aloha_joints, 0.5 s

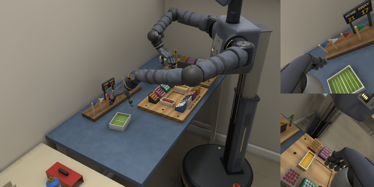R joints 96 50 -105 110 127 -79 -94, 373 -171 211, 0 -1 -100, -83 55 -1, 50, tips 15 14 124, 21 80 125, 4 79 125, -12 80 122, -28 83 110. L joints 87 34 -104 75 74 -41 29, 682 154 151, -1 0 -100, -92 38 1, 96, tips 16 12 123, 22 -106 124, 4 -106 126, -12 -107 122, -28 -105 102. Torso joints 799. Base. Camera 622 1395 976, -3 -85 -53, -100 6 -3
[1.517, 0.588, -1.807, 1.311, 1.296, -0.710, 0.502, 1.00, 0.016, 0.012, 0.123, 0.022, -0.106, 0.124, 0.004, -0.106, 0.126, -0.012, -0.107, 0.122, -0.028, -0.105, 0.102, 1.678, 0.872, -1.837, 1.922, 2.221, -1.387, -1.640, 0.53, 0.015, 0.014, 0.124, 0.021, 0.080, 0.125, 0.004, 0.079, 0.125, -0.012, 0.080, 0.122, -0.028, 0.083, 0.110, 0.799, 0.000, 0.000, 0.000]

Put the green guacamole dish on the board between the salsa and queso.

[1.458, 0.500, -1.826, 1.168, 1.301, -0.641, 0.478, 1.00, 0.016, 0.012, 0.123, 0.021, -0.106, 0.124, 0.004, -0.106, 0.125, -0.012, -0.106, 0.122, -0.028, -0.104, 0.103, 1.746, 1.019, -1.846, 1.947, 2.210, -1.132, -1.200, 0.53, 0.016, 0.015, 0.124, 0.021, 0.079, 0.125, 0.004, 0.080, 0.125, -0.013, 0.080, 0.122, -0.028, 0.083, 0.109, 0.800, 0.000, 0.000, 0.000]
